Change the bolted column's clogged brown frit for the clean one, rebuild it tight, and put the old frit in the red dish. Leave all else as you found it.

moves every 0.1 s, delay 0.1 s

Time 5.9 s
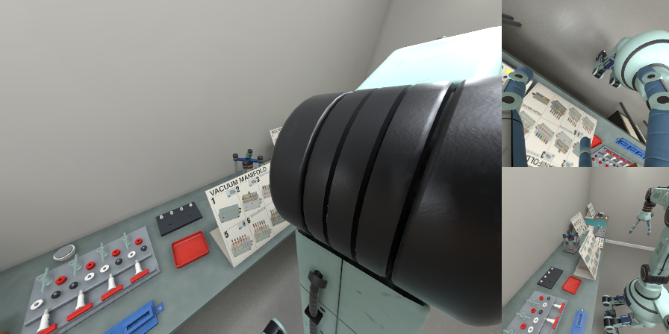C532 R585567328500600500433500426142t500418647i571541647m429541647e520515271

hold
B500499500
B501497499
B502493498
B502489497
B503486496
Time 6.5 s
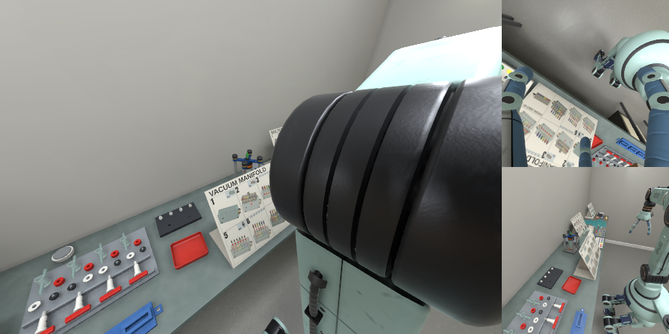C532 R585567328500600500433500426142t500418647i571541647m429541647e521515272

B504483496
B504480495
B505477494
B505475493
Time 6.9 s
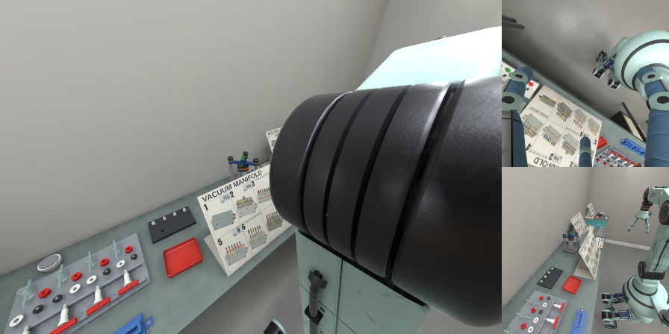C532 R585567328500600500433500426142t500418647i571541647m429541647e521515272

B506472492
B506470492
B507467492
B507466491
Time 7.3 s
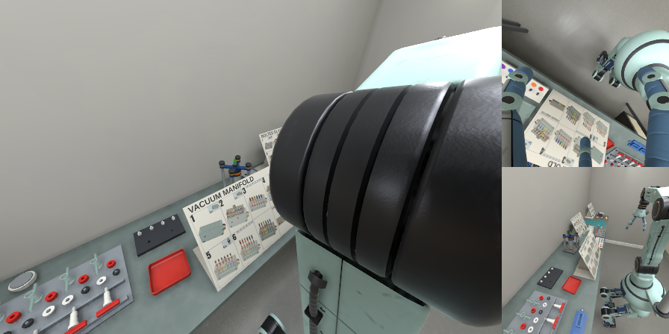C532 R585567328500600500433500426142t500418647i571541647m429541647e521515271

B508464490
B508463490
B508462490
B508462490
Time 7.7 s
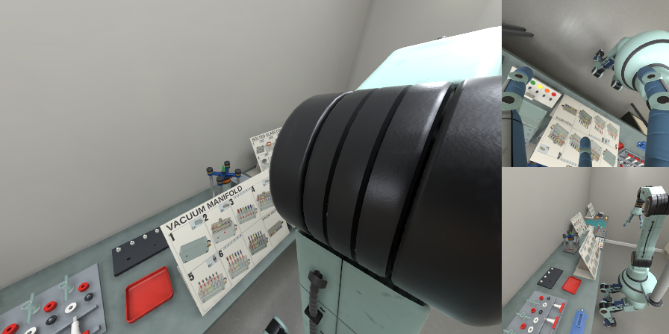C532 R585567328500600500433500426142t500418647i571541647m429541647e520515271

B508462490
B508461490
B508462490
B508462490
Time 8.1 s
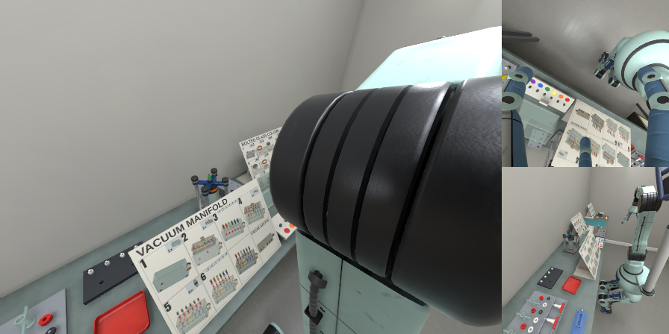C532 R585567328500600500433500426142t500418647i571541647m429541647e520515271

B508463490
B507464490
B507466491
B507468492
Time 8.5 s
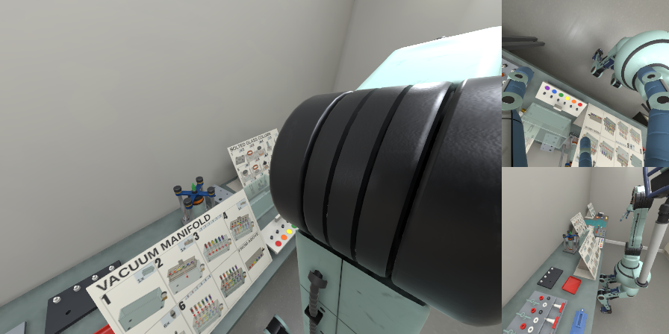C532 R585567328500600500433500426142t500418647i571541647m429541647e521515272

B506470492
B506472492
B505475493
B505478494
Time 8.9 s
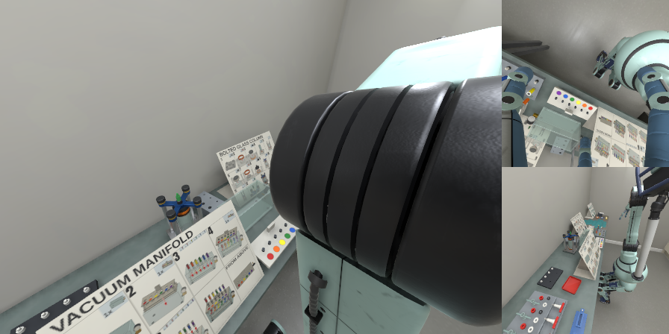C532 R585567328500600500433500426142t500418647i571541647m429541647e520515271

B504481495
B504483496
B503487497
B502490497
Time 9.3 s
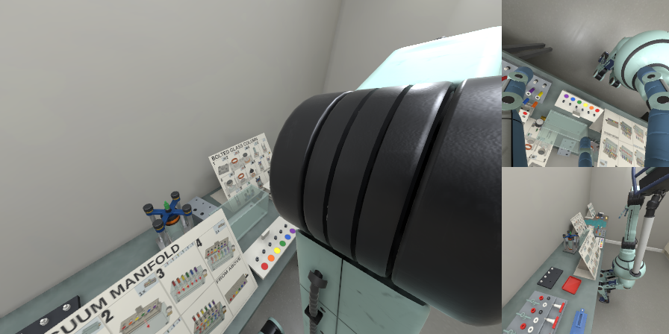C532 R585567328500600500433500426142t500418647i571541647m429541647e520515271

B501494498
B501497499
hold
hold
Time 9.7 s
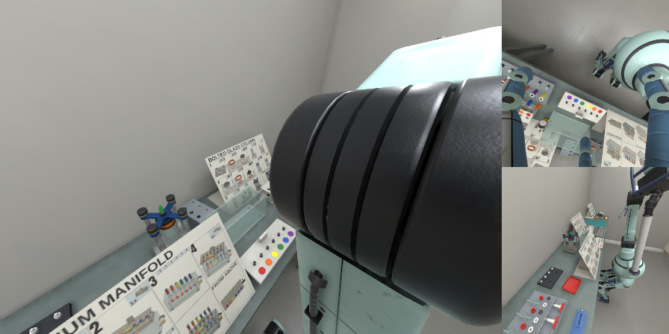C532 R585567328500600500433500426142t500418647i571541647m429541647e520515271

hold
hold
hold
R500499500
R501496499e501496499
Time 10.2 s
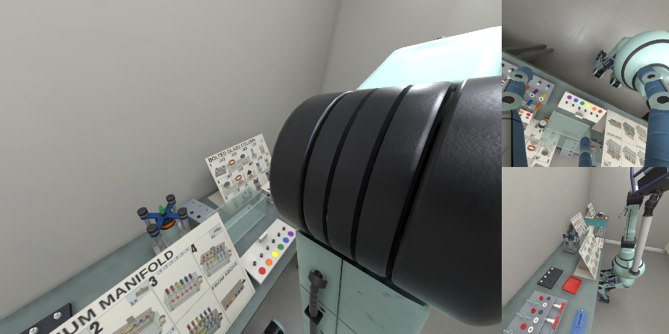C532 R585567328500600500433500426142t500418647i571541647m429541647e520515271

R501490499e501489499
R501484499501499501500e502483498
R501480499e502480498
R502476499e503479499
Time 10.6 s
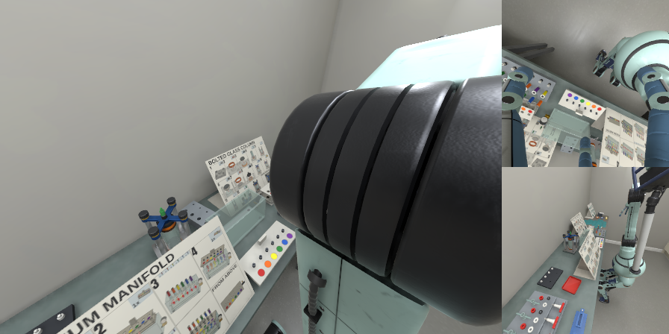C532 R584567328499600501433500426142t500418647i571541647m429541647e520516271

R501476499e502480499
R500479499501501501500e501481499
R500481500e501481499
R500482500e501480499
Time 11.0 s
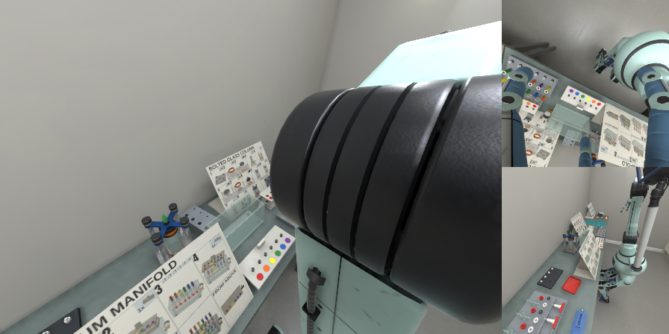C532 R584565329498600502433500426142t500418647i571541647m429541647e520515271

R499481501500500501500e501479499
R499479501501500501500e501479500
R499479501501500501500e501479499
R499478501501500501500e501478499
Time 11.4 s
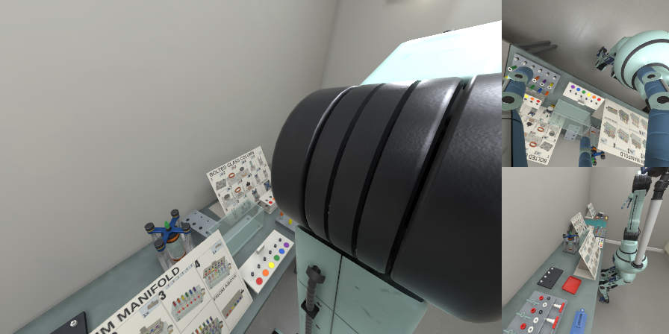C532 R583565329497600503433500426142t500418647i571541647m429541647e520515271

R499479501501500501500e501477499
R498477502502500502500e501476499
R498476502502500502500e501476499
R498477502502500502500e502476499
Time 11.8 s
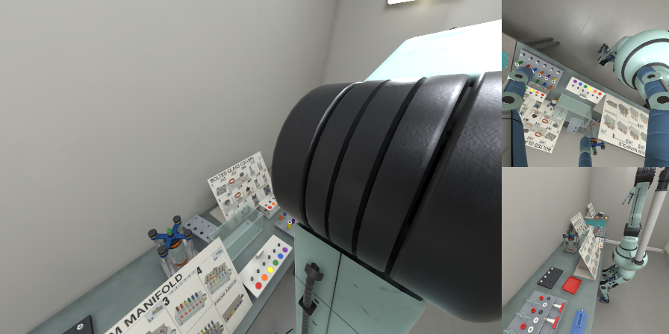C532 R582565330495600505433500426142t500418647i571541647m429541647e520515271

R498480502502500502500e502476498
R498485502501500502500e502476498
R498492501e501485498
hold
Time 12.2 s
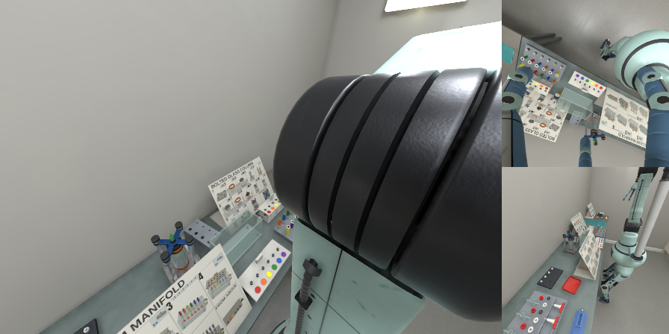C532 R581566332492599507433500426142t500418647i571541647m429541647e521514271

hold
hold
hold
hold
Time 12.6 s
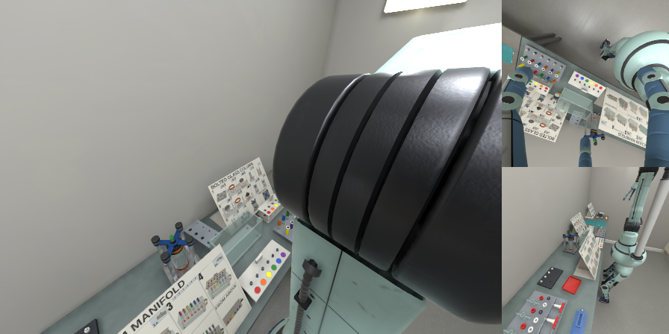C532 R581567332492599507433500426142t500418647i571541647m429541647e520513271

hold
hold
hold
hold
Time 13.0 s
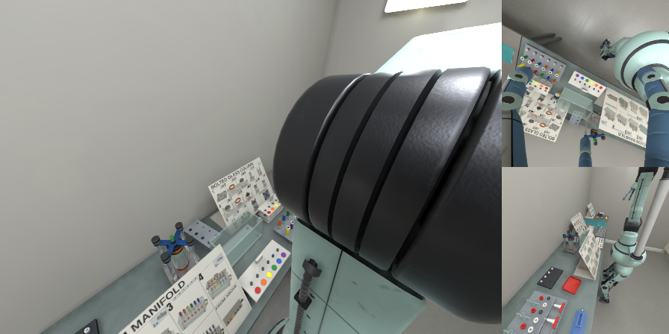C532 R581567332492599507433500426142t500418647i571541647m429541647e521513271

hold
hold
hold
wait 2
R491503502501492499500t500511500i491495500m509495500
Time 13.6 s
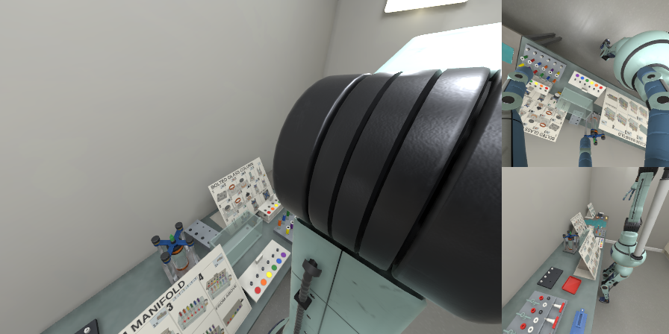C532 R581567332492599507433500426142t500418647i571541647m429541647e521513271

R481508503501485499500t500512500i490494500m510494500
R476510503501483499500t500511500i490495500m510495500
R475510504501483498500t500507499i491495499m509495499
R474511504501483498500t500506500i491495500m509495500
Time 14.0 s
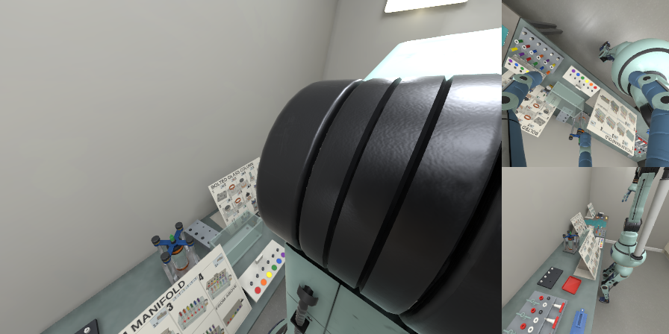C532 R573570333492599507450502414123t500430647i560535647m440535647e518513267

R474511504502482499500t500505500i491494500m509494500
R474511504502483500500t500506500i490494500m510494500
R481508503501488500500t500507500i490494500m510494500
R491503501500494500500t500508500i490494500m510494500
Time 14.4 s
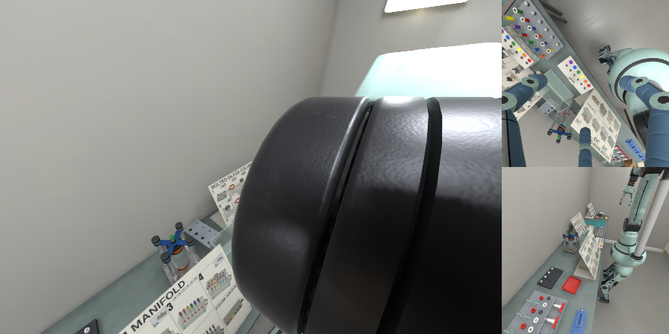C532 R562575335493600507473504404101t500438647i549528647m451528647e516514261

Rt500508500i490494500m510494500
Rt500508500i490494500m510494500
Rt500508500i490494500m510494500
Rt500508500i489494500m511494500
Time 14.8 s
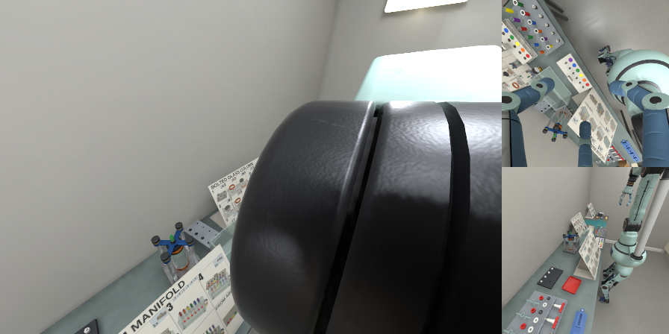C532 R560575335493600506476504403076t500447647i537521647m463521647e515514260

Rt500511500i489494500m511494500
Rt500512500i494497500m506497500
Rt500512500i495497500m505497500
Rt500512500i497498500m503498500
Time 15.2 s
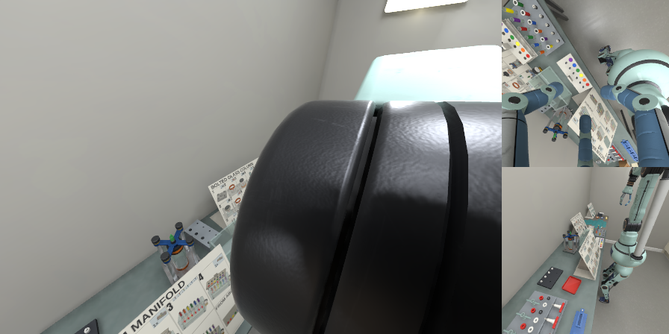C532 R560575335493600506476504403052t500460647i527516647m473516647e516514260

Rt500505499i493496498m507496498
Rt500518494i475486488m525486488
R499501502500499500500t500506498i493496497m507496497
R496504509500493499500t500517494i483490491m517490491
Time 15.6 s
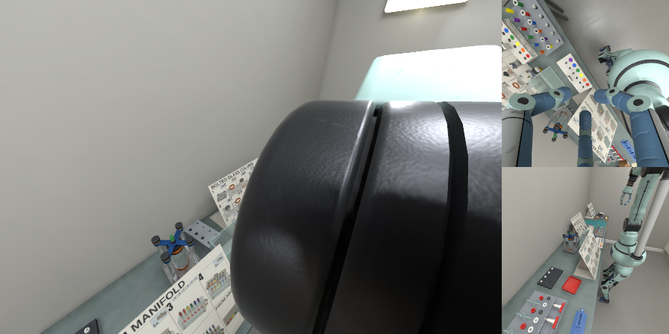C532 R560575335493600506476504403021t500475644i513508642m487508642e516514260

R491507516501487499500t500495503i513508506m487508506
R488509521501484499500
R486510523501483499500
R484511523501483499500i507504502m493504502
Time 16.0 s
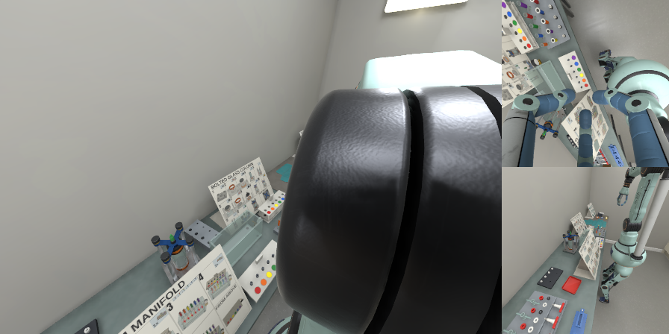C532 R556579342493600505496505400031t500474646i519512645m481512645e519514262

R483512522501483499500
R482512521501483499500
R481511521502484499500
R480512519502484499500
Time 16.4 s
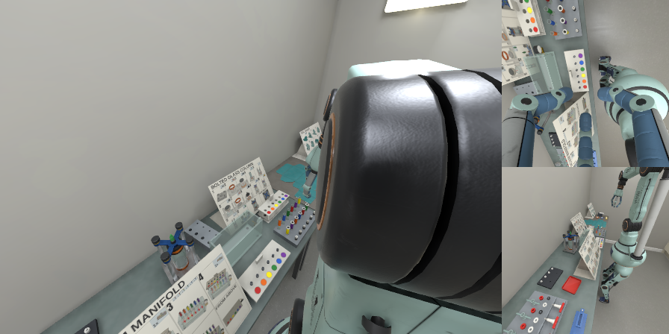C532 R549584352494600504522506403039t500472646i523514646m477514646e523513267

R479512518501484499500
R478512516501483499500
R477512515501483499500
R476512513501484499500
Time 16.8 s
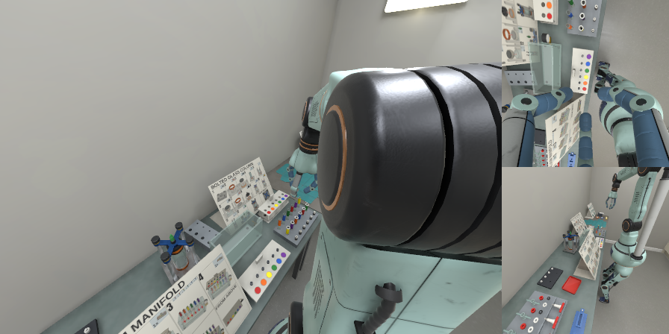C532 R539589360495600504546506411039t500472646i523514646m477514646e526513272

R475512511501483500500
R474512509501483500500
R473512508501484499500
R472511506501484499500
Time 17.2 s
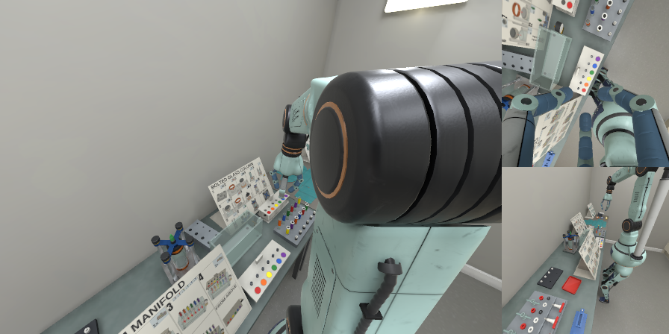C532 R528595364496600504567506426039t500472646i523514646m477514646e526513277

R472511504501483500500
R473511503501483500500
R473511501500484499500
R472510499500484499500
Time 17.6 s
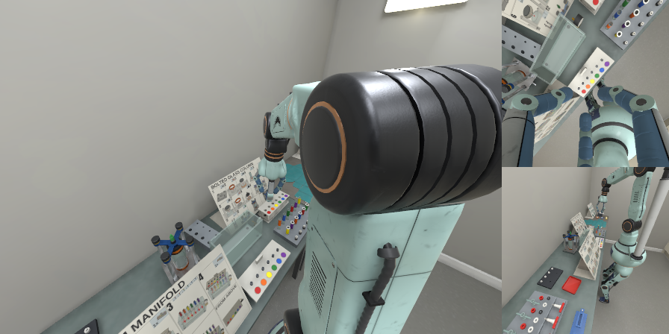C532 R516600366496600504584505446039t500472646i523514646m477514646e526513280

R471510498500483500500
R471510497500483500500
R472510496501483500500
R472510495501483500500
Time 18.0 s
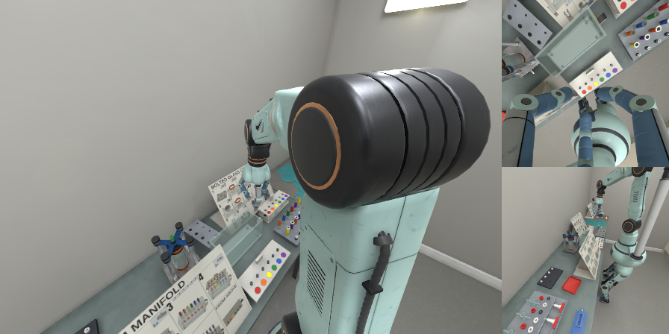C532 R503604365497600503595504469039t500472646i523514646m477514646e525514283

R472509494500484500500
R472509494500484499500
R472509494500483499500
R471509494500483500500
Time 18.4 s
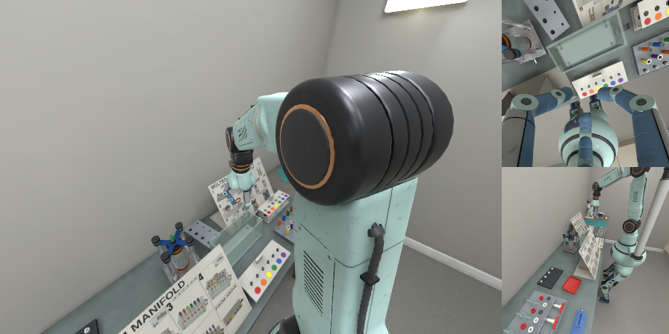C532 R491608363498600503600502494039t500472646i523514646m477514646e522514285

R472509494500483500500
R472509494500484500500
R472510495500484500500
R472509495500483500500
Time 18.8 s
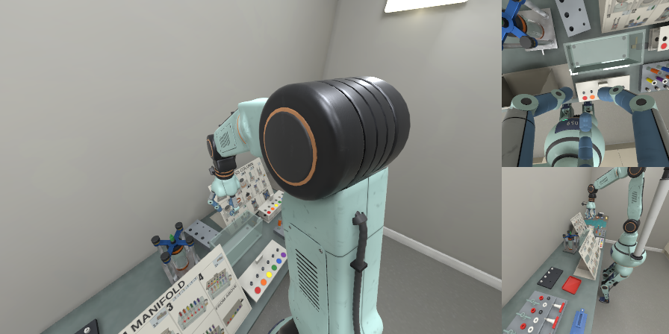C532 R478612360498600502598501519039t500472646i523514646m477514646e519515289

R472509494500483500500
R472509494500484500500
R472510494500484500500
R472510495499483500500
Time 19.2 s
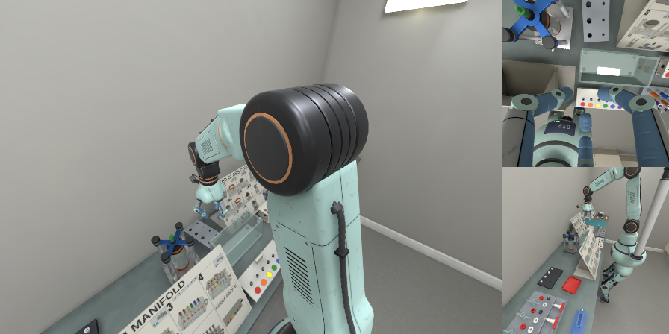C532 R465616358499600502590500543039t500472646i523514646m477514646e514517293

R472510494499483500500
R472510495500483500500
R473511495500484500500
R475515496500484500500
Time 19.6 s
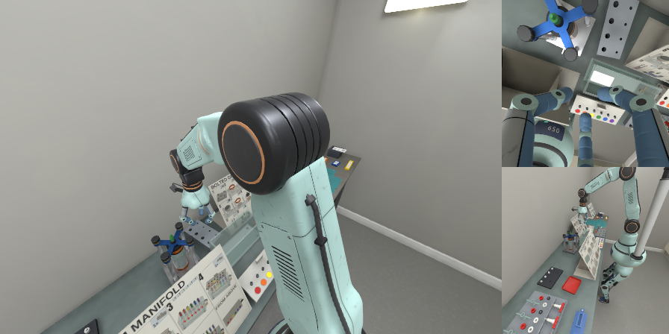C532 R453621355499600501576500565039t500472646i523514646m477514646e507520297

R478519496500483500500
R480522497500483500500
R483524498500483500500
R486522499499483500500
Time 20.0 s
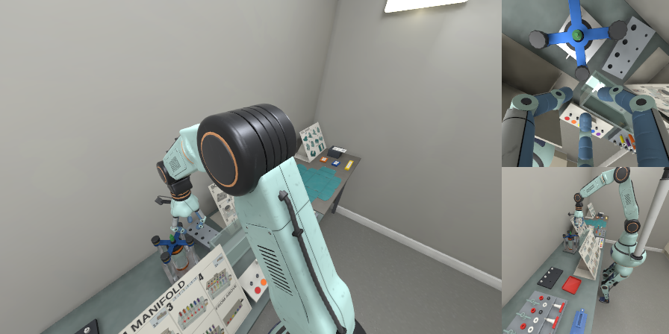C532 R444630354500600501557500582039t500472646i523514646m477514646e500524301

R489518499499485500500
R493511499500491500500
hold
hold
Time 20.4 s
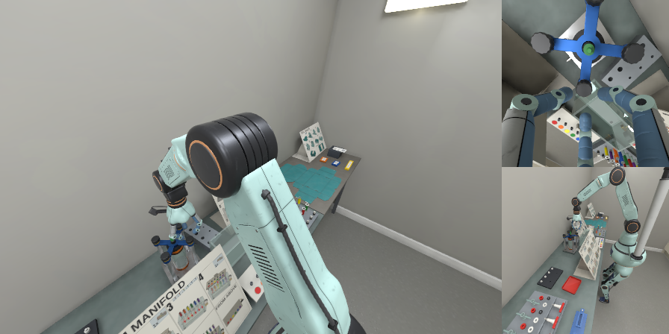C532 R439636353500600500541500591039t500472646i523514646m477514646e495528304

hold
R501504500500494500500
R501509500500488500500
R500511500500486500500
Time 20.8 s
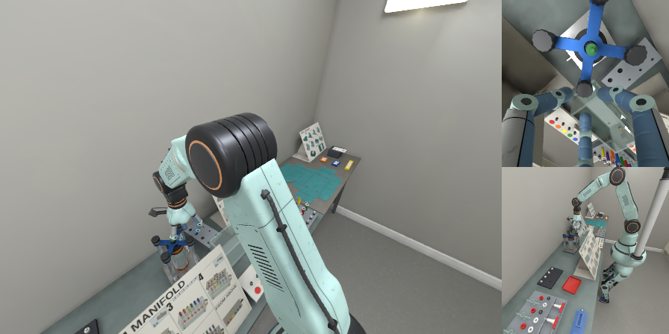C532 R440637353500600500535500594039t500472646i523514646m477514646e494528304

R500510500500486500500
R500510499500485500500
R500510499500485501500
R500510499500486500500
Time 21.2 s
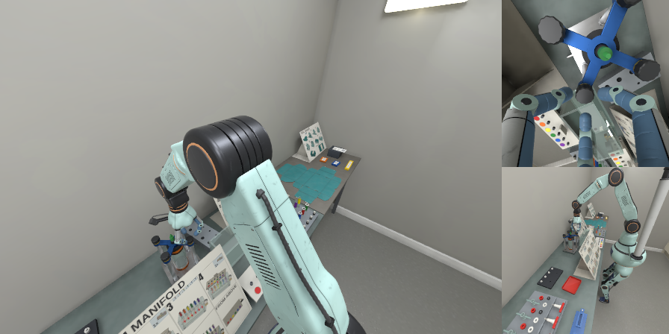C532 R440642353500600500514500599039t500472646i523514646m477514646e493529306

R501510500500486500500
R500511500500486500500
R500510500500487500500
R500505500500492500500
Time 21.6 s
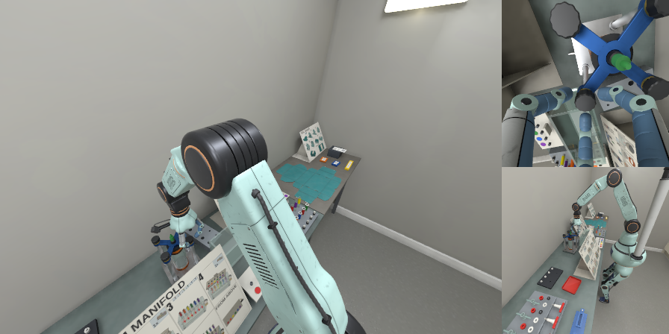C532 R440647353500600500492500600039t500472646i523514646m477514646e491531307

hold
R500500500
Rt500504500i496497500m504497500
hold
Rt500504500
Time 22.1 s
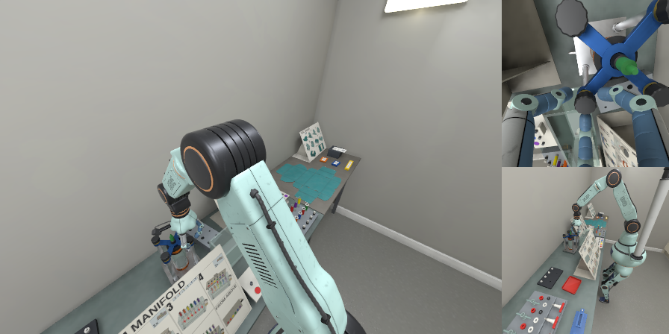C532 R440648353500600500488500599038t500473646i523514646m477514646e491531308

Rt500504500i496498500m504498500
Rt500504500i496498500m504498500
Rt500504500i496498500m504498500
Rt500503499i495497498m505497498
Rt500512494i484491491m516491491
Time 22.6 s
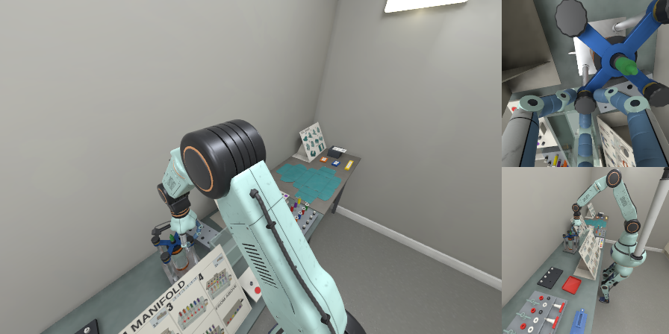C532 R440647353500600500488500599026t500479647i518511647m482510647e491531308

Rt500520489i475485483m525485483
Rt500522488i472484481m528484481
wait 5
R500498500
hold
hold
R500498500500477500500
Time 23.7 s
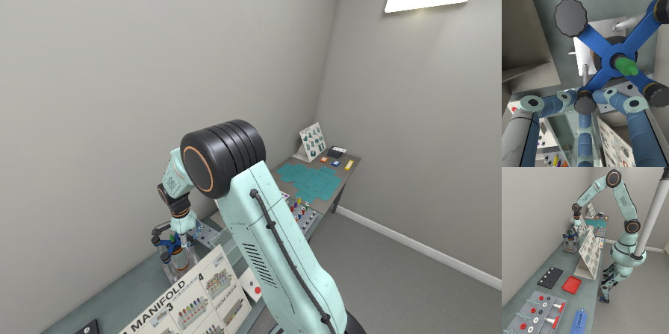C532 R440648353500600500488500599023t500480646i517510646m483509646e491531308

R500498500500455500500
R500498500500448500500
R500498500500447500500
R500498500500447500500
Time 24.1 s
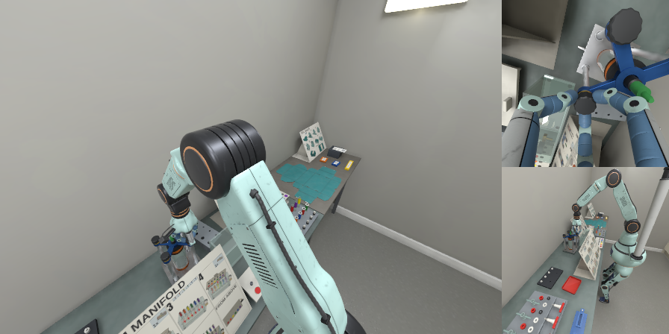C532 R440648353500600500432500573023t500480646i517510646m483509646e491531308

R500498500500447500500
R500499500500447500500
R500498500500447500500
R500498500500447500500
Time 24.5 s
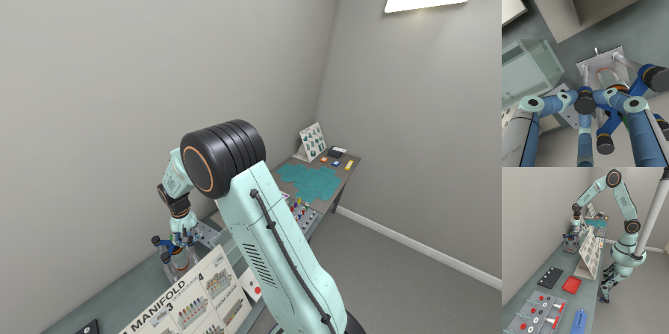C532 R440648353500600500400500502023t500480646i517510646m483509646e491531307

R500499500500448500500
R500498500500448500500
R500498500500447500500
R500498500500447500500
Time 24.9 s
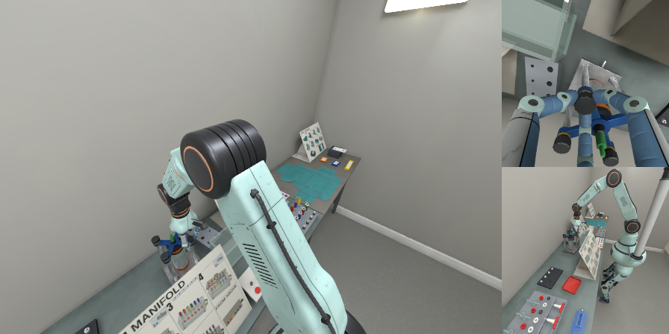C532 R440648353500600500429500430023t500480646i517510646m483509646e491531307

R500498500500447500500
R500498500500447500500
R500498500500448500500
R500499500500447500500
